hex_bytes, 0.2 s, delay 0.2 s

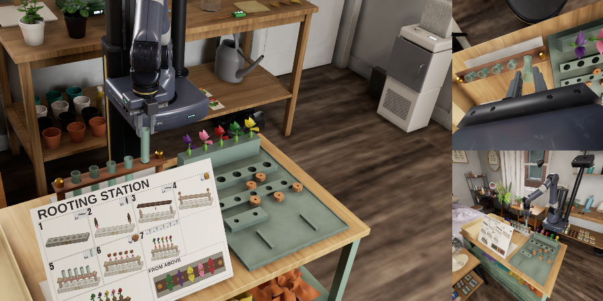R -152 821 1232, -1 100 2, 84 0 54, 24. Base. Camera 1019, 5 58 82, 100 -8 0

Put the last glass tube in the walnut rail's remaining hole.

7FF7FF90C800800800FFF800800800
